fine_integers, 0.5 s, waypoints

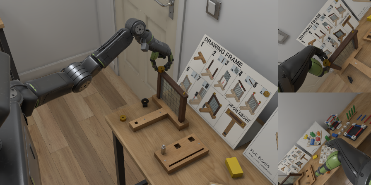R 470 -266 349, 46 81 -37, 78 -57 -27, 96, tips 15 -12 123, 21 106 124, 4 106 125, -13 107 122, -28 104 102. L 637 463 200, 0 0 -100, -99 17 0, 26, tips 15 -27 124, 24 -68 125, 5 -67 125, -10 -40 58, -22 -41 52. Base. Camera 199 -535 1052, 24 70 -68, 94 -33 -1
46989,-26637,34906,-19891,-7972,-11418,9600,1494,-1204,12306,2112,10565,12424,395,10633,12532,-1255,10668,12163,-2815,10436,10223,63722,46327,19966,20200,-24015,-6,2575,1534,-2691,12387,2382,-6792,12512,536,-6739,12514,-974,-4042,5779,-2199,-4069,5229,0,0,0

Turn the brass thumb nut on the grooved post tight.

46968,-26684,34905,-19888,-7981,-11433,9600,1492,-1200,12307,2113,10562,12425,393,10631,12533,-1256,10666,12164,-2815,10434,10224,63725,46250,19981,29359,-11034,16,2922,1552,-2481,12390,2377,-6944,12504,638,-6847,12509,-974,-4026,6101,-2103,-3952,5550,2,5,-1
